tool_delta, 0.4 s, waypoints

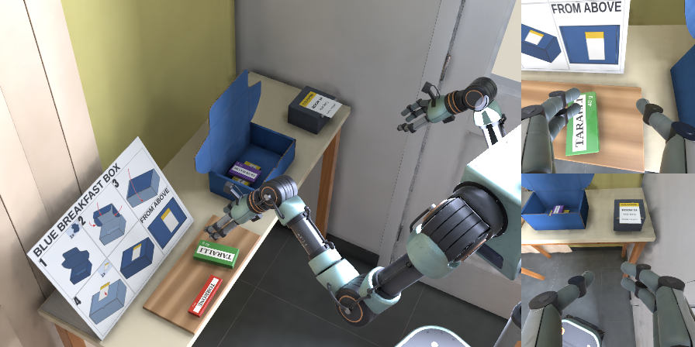R 420 1251 1343, -64 71 31, 44 0 90, 35, tips 0 -27 146, 12 25 147, -12 25 147. L -93 1355 1066, -63 74 21, 43 11 90, 75, tips 0 47 145, 12 -45 146, -12 -45 147. Base. Camera 2248, 1 74 67, 100 -1 0

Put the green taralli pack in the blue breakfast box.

R500500500500500500502t500500500i500501500m500501500 L462454529503499497501t500500500i500500500m500500500 B500500500
